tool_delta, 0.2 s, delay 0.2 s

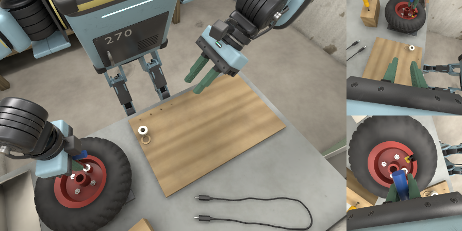R -258 482 139, 0 100 0, -23 0 97, 17. L 38 387 306, -59 74 -33, -49 0 87, 30. Base. Camera 620, -3 87 49, 100 3 0

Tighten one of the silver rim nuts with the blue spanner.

R499500500500500500547 L500500500 B500500500
